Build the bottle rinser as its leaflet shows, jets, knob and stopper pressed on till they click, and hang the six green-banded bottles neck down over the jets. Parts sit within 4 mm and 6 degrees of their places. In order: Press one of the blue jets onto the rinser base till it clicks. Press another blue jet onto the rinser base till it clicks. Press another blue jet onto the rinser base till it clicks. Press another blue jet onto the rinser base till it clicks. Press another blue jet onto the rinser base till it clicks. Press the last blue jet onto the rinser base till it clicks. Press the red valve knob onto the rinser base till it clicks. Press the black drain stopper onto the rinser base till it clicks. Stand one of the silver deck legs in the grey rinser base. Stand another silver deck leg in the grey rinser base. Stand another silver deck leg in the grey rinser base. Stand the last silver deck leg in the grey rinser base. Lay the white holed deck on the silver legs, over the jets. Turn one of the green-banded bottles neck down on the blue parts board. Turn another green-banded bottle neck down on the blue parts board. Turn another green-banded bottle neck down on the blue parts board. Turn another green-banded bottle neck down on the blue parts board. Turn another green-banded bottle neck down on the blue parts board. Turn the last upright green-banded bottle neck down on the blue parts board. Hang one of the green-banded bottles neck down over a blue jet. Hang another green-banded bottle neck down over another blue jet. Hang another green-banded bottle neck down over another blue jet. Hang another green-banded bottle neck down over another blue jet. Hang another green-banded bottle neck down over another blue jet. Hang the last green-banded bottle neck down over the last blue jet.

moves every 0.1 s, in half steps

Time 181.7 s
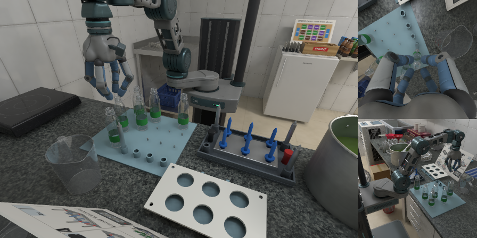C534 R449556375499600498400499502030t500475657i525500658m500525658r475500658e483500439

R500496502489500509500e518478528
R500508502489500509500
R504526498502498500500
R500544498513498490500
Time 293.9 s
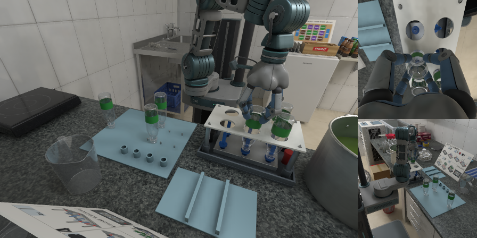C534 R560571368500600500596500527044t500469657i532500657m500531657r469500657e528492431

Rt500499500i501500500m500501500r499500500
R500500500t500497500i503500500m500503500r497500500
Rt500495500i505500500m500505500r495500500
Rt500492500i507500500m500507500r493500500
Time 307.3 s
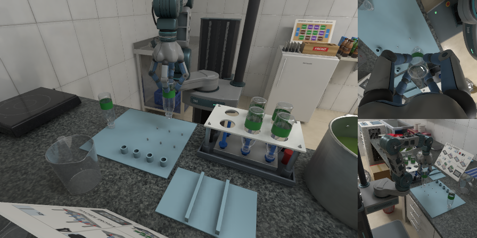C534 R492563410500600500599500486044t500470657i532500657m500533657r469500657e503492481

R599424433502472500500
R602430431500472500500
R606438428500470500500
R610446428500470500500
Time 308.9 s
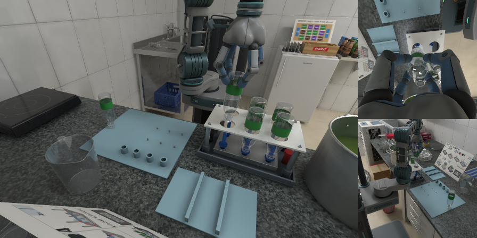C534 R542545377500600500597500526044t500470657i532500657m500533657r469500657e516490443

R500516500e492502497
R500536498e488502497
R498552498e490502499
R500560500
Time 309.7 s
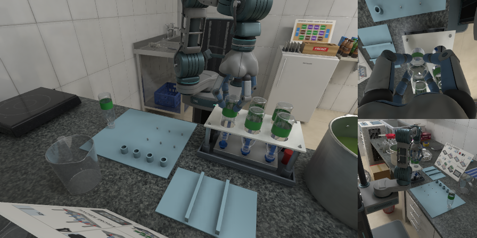C534 R542566376500600500597500526044t500470657i532500657m500533657r469500657e514491442

R500540500
R500528500t500503499i495500498m500494498r505500498
R500516500t500501500i498500500m500498500r502500500
Rt500499500i501500500m500501500r499500500
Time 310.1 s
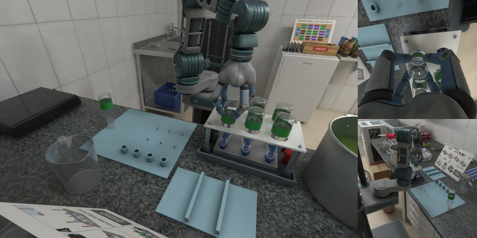C534 R542571376500600500597500526045t500469657i532500657m500533657r468500657e515491441

Rt500497500i503500500m500503500r497500500
Rt500495500i505500500m500505500r495500500
Rt500492500i507500500m500506500r493500500
Ri504500500m500504500r495500500
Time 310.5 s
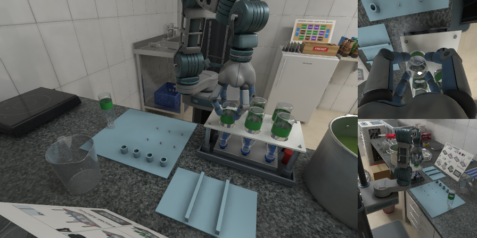C534 R542571376500600500597500526057t500463657i538500657m500539657r462500657e515491442

hold
R500496500t500497500i503500500m500502500r497500500
R500484500
R498466500
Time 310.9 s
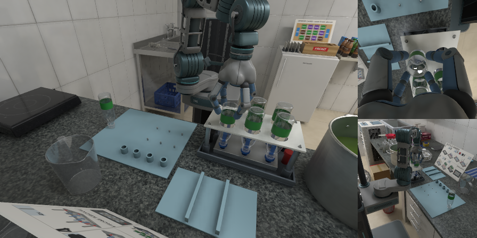C534 R542569376500600500597500526063t500459657i541500657m500541657r459500657e514491442

R487444506
R469434512
R428454523500506500500
R392482536500512500500
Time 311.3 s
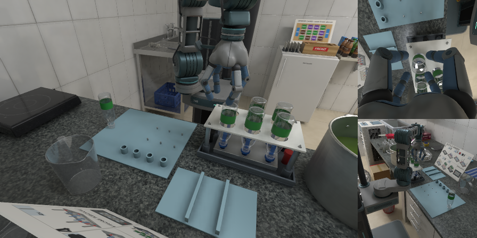C534 R531559380500600499597500523064t500459657i541500657m500541657r459500657e511490447

R368500542502516500500
R364502545502516500500
R366504545500518502500
R364504545500522502500
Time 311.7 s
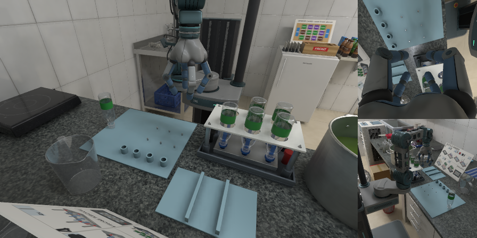C534 R503559389500600500599500511064t500459657i542500657m500541657r459500657e503490460

R364504545500522502500
R364504545500522500500
R366504545500524500500
R366502545500524502500
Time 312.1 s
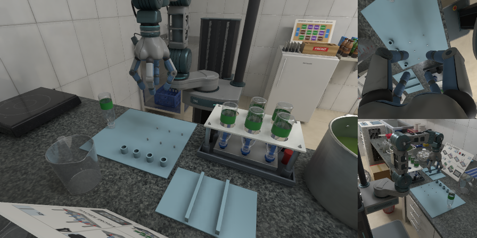C534 R475560399501600499600499494064t500459657i542500657m500541657r459500657e498490467

R366502545502522502500
R366504545500522502500
R364504543500520502500
R366504543500518502500
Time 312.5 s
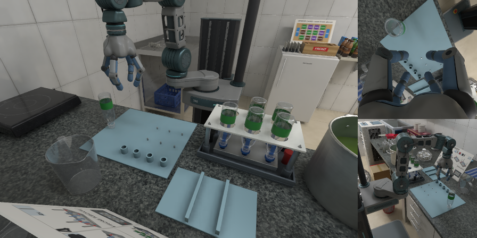C534 R446561408501600500598499479064t500459657i542500657m500541657r459500657e491491466

R378504539500514502500
R392506536500512502500
R419520526e453514494
R445536515500504502500
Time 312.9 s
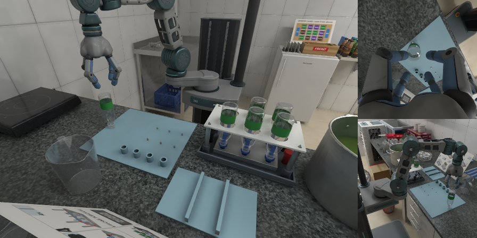C534 R426564416501600500596499472064t500459657i542500657m500541657r459500657e480493463

R474538505
R492528499
R500516498
R502508500
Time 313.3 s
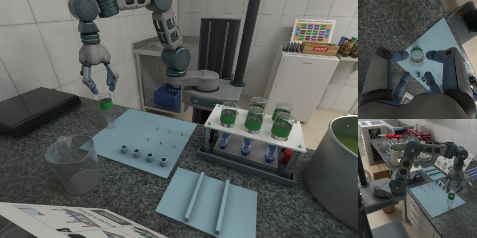C534 R424569416501600500596500472064t500459657i542500657m500541657r459500657e477494463

hold
hold
R500500498
hold
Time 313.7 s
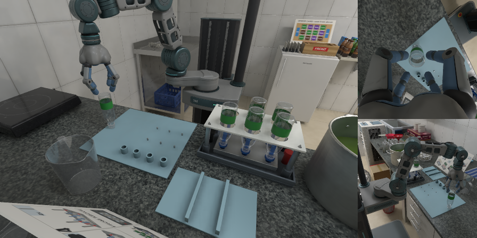C534 R424569416500600500596500472064t500459657i542500657m500541657r459500657e477494463

hold
hold
R500514500
R500528498
R500542498
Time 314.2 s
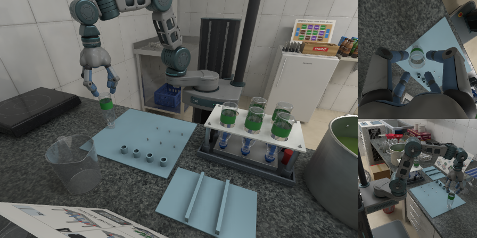C534 R424572416500600500596500472064t500459657i542500657m500541657r459500657e477495462

R500548500
R500544502
R500530500t500504500i495500500m500495500r505500500
R500514500t500511500i489500500m500489500r511500500
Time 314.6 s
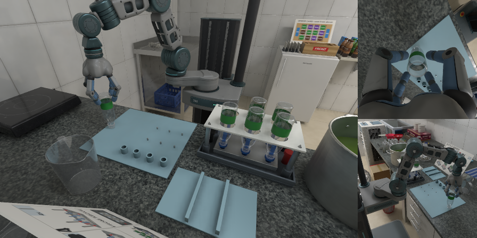C534 R424581416500600500596500472063t500459657i541500657m500540657r459500657e475496461

R500504500m500489500r511500500
Rt500511500i489500500m500489500r511500500
Rt500499500i499500500m500499500r501500500
Rt500501499i496500498m500495498r504500498
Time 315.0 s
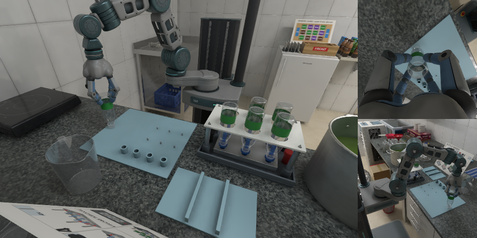C534 R424581416500600500596500472046t500468657i533500658m500532658r468500658e475496461

R500498500t500504498i492500496m500492496r508500496
R500486500i492500497r508500497
R504470500r507500497
R522456495i494500498
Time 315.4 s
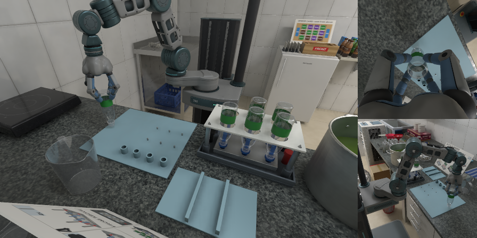C534 R424577416500600500596500472044t500468657i532500657m500531657r469500657e476495462

R545450492
R579454486r506500498
R605462483500500500500
R621466481
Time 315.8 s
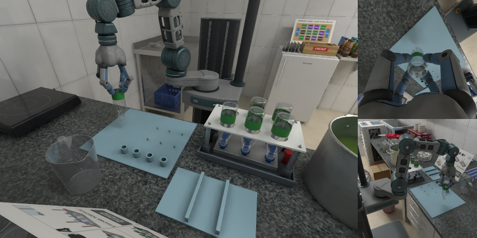C534 R442568413499600500596501472044t500468657i532500657m500531657r469500657e486491466

R627466480
R628466478
R628466478
R628464478
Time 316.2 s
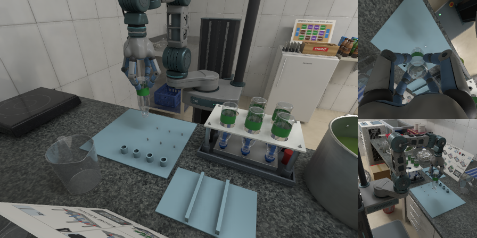C534 R468561408499600500596501471044t500468657i532500657m500531657r469500657e498490473

R629464480502498498500
R628466478500488498500
R628466478500478498500e502504502
R628464478502468498500
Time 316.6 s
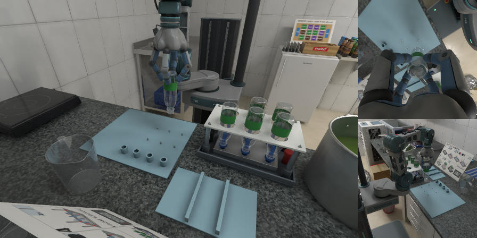C534 R495554404499600499598501482044t500468657i532500657m500531657r469500657e501491476

R628464478502462498500
R630466476502460498500
R630466478500460500500
R626466478500464500500
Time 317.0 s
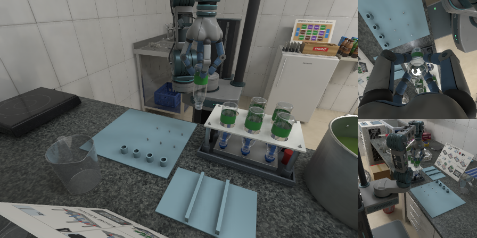C534 R522546400500600500600500510044t500468657i532500657m500531657r469500657e502491470

R622470477500468500500
R614474478500474500500
R603478483500480500500
R579494488500486498500
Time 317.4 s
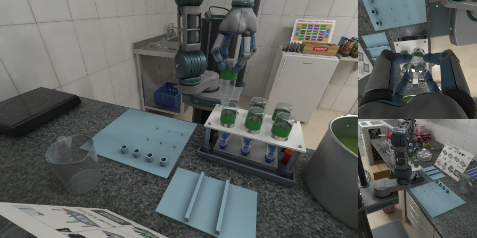C534 R544541396499600500596501526044t500468657i532500657m500531657r469500657e508490458

R557512491500492498500
R530522494
R510522499
R500516500
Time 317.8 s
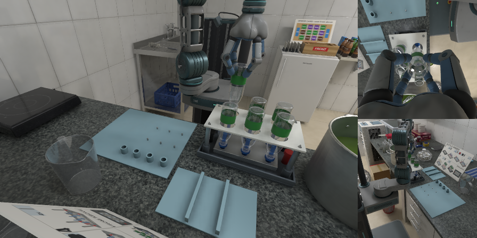C534 R550545395500600500596500528044t500468657i532500657m500531657r469500657e511490454

R500508500
hold
hold
hold
R498514500
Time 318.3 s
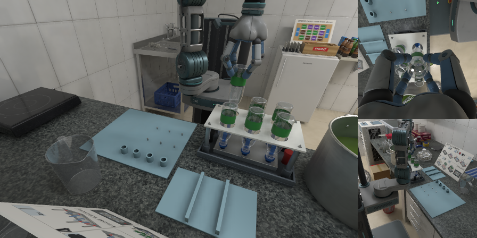C534 R550545395500600500596500528044t500468657i532500657m500531657r469500657e511490454

R500528500
R498540500e503502508
R500546500t500504498i493499498m500494498r506499498
R500552500500500500500i493499498r506499498
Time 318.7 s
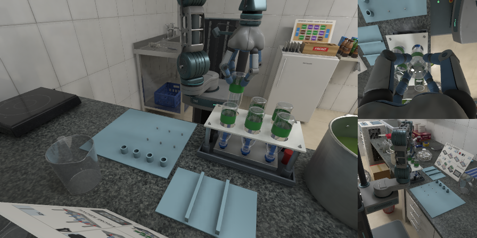C534 R550553395500600500596500529044t500469657i532500657m500531657r469500657e511490455

R498552500i493499498r506499498
R498552500i493499498r506499498
R500550502i493499498r506499498
R500544502i493499498r506499498
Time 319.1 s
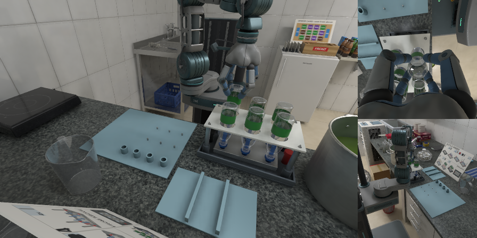C534 R550564395500600500596500529044t500469656i532500657m500531657r469500657e511490455

R500538500i493499498r506499498
R500530500i493499498r506499498
R500522500t500503499i495499498m500495498r504499498
R500512500t500501500i498500500m500498500r501500500
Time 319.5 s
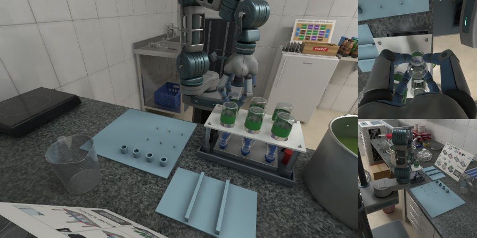C534 R550571395500600500596500529044t500469656i532500657m500531657r469500657e512490454

R500504500t500499500i501500500m500501500r499500500
Rt500497500i503500500m500503500r497500500
Rt500495500i505500500m500505500r495500500
hold
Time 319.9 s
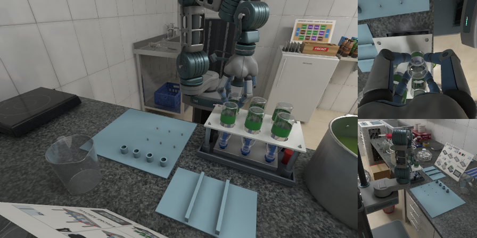C534 R550572395500600500596500529050t500466656i534500657m500534657r466500657e512490454

Ri504500500m500504500r496500500
Rt500498500i503500500m500503500r497500500
R500496500t500496501i504500501m500505501r496500501
R500484500t500496501r496500501
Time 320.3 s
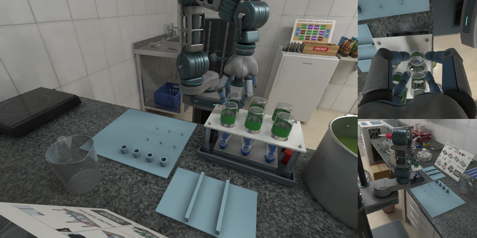C534 R550571395500600500596500529060t500461657i539500657m500539657r461500657e512490454

R500470500t500493500i507500500m500507500r493500500
R500448500t500485500i515500500m500514500r485500500
R500432500t500487500
R500430500
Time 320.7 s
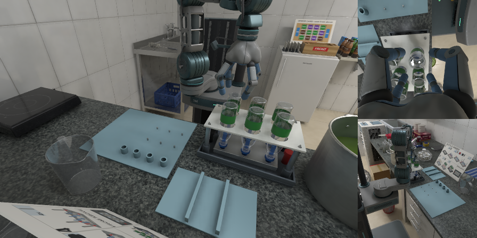C534 R550559395500600500596500528086t500447657i552500658m500552658r448500657e511490455

R500438500
R500454500m500502500
R500470500
R500484500
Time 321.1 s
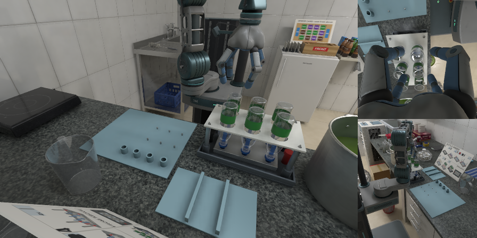C534 R550551395500600500596500528090t500446657i554500658m500554658r446500657e511490456

hold
R500498500
hold
hold
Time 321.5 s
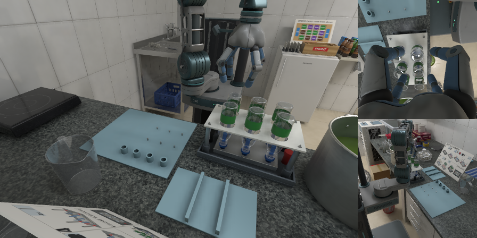C534 R550550395500600500596500528090t500446657i554500658m500554658r446500657e511490456

hold
hold
hold
hold
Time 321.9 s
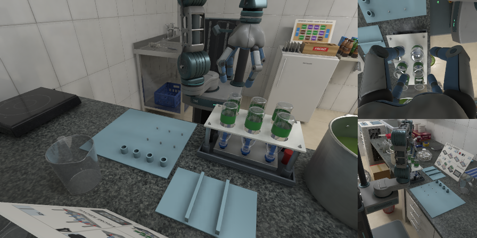C534 R550550395500600500596500528090t500446657i554500658m500554658r446500657e511490456

done
